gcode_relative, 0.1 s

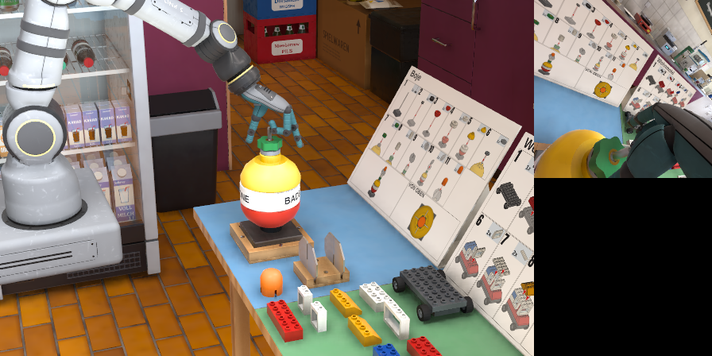R 492 -23 221, 0 0 -100, 80 -60 0, 61, tips 12 -11 103, 13 88 104, 6 37 63. Base. Camera -54 -1454 805, 32 86 -40, 94 -35 -1

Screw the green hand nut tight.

G91 G1 X-0.6 Y0.8 Z-0.2 A1.6 B-0.1 C4.7 S53.0
M100 (thumb) -0.1 6.0 0.5
M100 (index) 0.0 -3.9 0.7
